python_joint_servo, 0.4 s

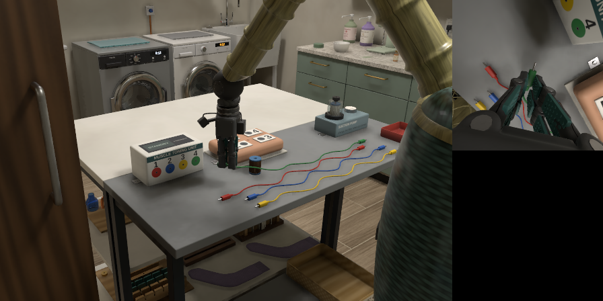R joints 148 -5 -3 113 9 -36 -26, 683 -222 937, 0 -1 -100, 31 -95 1, 11. Torso joints 570. Base. Camera 82 774 1478, 48 -78 -40, -85 -52 0
arm.servo_j([2.581, -0.085, -0.060, 1.969, 0.165, -0.621, -0.456])
arm.gripper.move(0.011)
torso.move(0.570)
base.move(0.000, 0.000, 0.000)

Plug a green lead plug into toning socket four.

arm.servo_j([2.542, -0.166, -0.109, 1.912, 0.313, -0.657, -0.242])
arm.gripper.move(0.000)
base.move(0.000, 0.000, -0.001)
